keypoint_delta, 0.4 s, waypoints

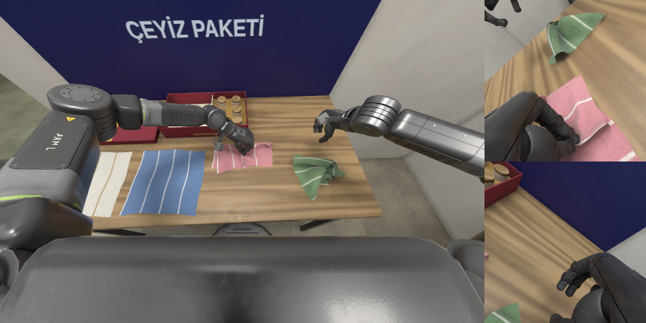R 280 462 370, 0 100 0, 0 0 100, 31, tips 15 24 124, 24 70 125, 6 70 125, -10 40 66, -21 39 59. L 7 588 377, 0 100 0, -100 0 -4, 0, tips 14 -41 125, 25 -45 124, 5 -49 125, -10 -43 56, -22 -42 51. Base. Head 0 60. Camera 614, 0 87 49, 100 0 0

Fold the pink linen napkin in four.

R500500500501500504501500495t500500500i500500500m500500500r500500500l500500500 L500512500500500500500500500t505470486i494512494m499512493r500500500l501501500 B500500500
